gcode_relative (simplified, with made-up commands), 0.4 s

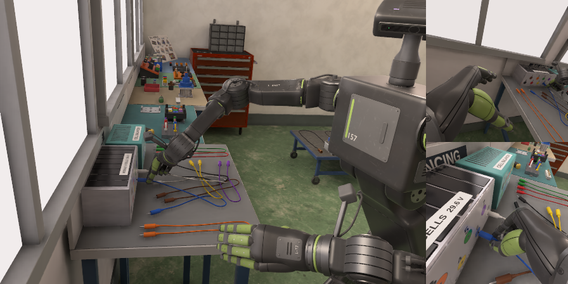R 598 -414 37, 44 -12 -89, -25 -97 0, 0, tips 15 36 125, 16 57 127, 6 44 74, -10 40 66, -22 39 60. L 526 162 191, -2 -85 -53, -96 17 -23, 96, tips 15 12 123, 21 -106 124, 4 -106 125, -13 -107 122, -28 -104 102. Base. Camera 833 654 602, -37 -86 -36, -92 38 6

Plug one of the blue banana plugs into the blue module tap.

T1 G91 G1 X0.5 Y-1.6 Z2.3
T1 M100 (thumb) 1.2 13.6 -5.0
T1 M100 (index) 2.4 -15.1 -6.0
T1 M100 (middle) 0.0 -0.1 -3.7
T1 M100 (ring) 0.1 -0.4 -4.2
T1 M100 (little) 0.9 0.7 -3.0
